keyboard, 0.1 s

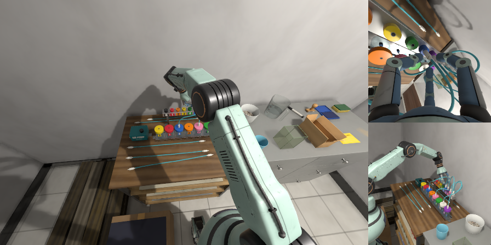R 67 547 623, 48 86 21, 81 -52 28, 32, tips 0 -24 147, 21 12 147, -21 12 146. Base. Head -6 50. Camera 1552, 0 77 64, 100 0 0

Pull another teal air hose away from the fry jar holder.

> a8 r11 s3 q1 j1 x1
